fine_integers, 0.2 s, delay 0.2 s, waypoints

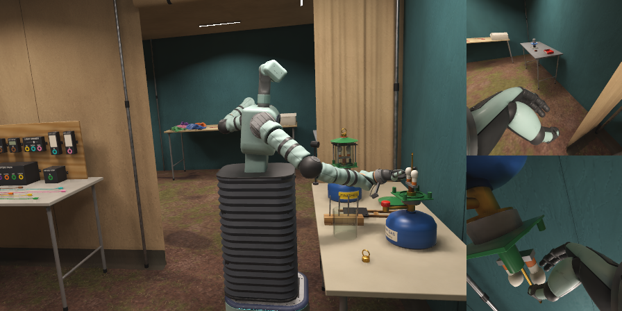R 627 -388 273, 26 -86 43, 95 31 3, 37, tips 12 15 105, 18 64 106, 4 64 106. L -2 621 388, 65 -19 -74, -8 -98 19, 30, tips 13 -18 104, 18 -61 105, 3 -60 105. Base. Camera 244 -1858 638, -20 96 -18, 98 19 -7
62688,-38818,27283,7256,9450,-10977,3662,1225,1461,10469,1757,6378,10583,360,6387,10570,-234,62142,38752,27520,-62,10218,3006,1276,-1792,10426,1778,-6068,10524,343,-6048,10544,0,0,0

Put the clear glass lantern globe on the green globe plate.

61837,-35980,29866,7263,9443,-10976,3717,1238,1433,10470,1753,6385,10580,358,6395,10566,-282,62161,38740,27478,-26,10206,3023,1288,-1768,10428,1774,-6020,10522,346,-6104,10539,2,-4,3
